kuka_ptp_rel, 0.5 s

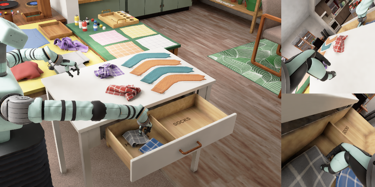R joints 87 38 -108 39 132 -42 23, 698 -245 728, -25 13 -96, 97 4 -25, 11, tips 13 23 105, 13 57 105, 6 36 61. L joints 49 65 -26 139 71 -97 85, 492 178 962, 25 -6 -97, -93 25 -26, 12, tips 13 -22 104, 13 -57 105, 5 -36 62. Torso joints 188. Base. Camera -34 -1321 1853, 46 70 -55, 84 -54 2

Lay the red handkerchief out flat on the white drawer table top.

R: PTP_REL {A1 0.15, A2 -0.16, A3 -0.27, A4 -0.22, A5 -2.13, A6 3.97, A7 -0.25}
R: GRIP(14.0)
R: SET_thumb({thumb_x -0.5, thumb_y 2.7, thumb_z 0.4})
R: SET_index({index_x 0.2, index_y -2.6, index_z 1.1})
R: SET_middle({middle_x 0.0, middle_y 0.3, middle_z 1.2})
L: GRIP(12.0)
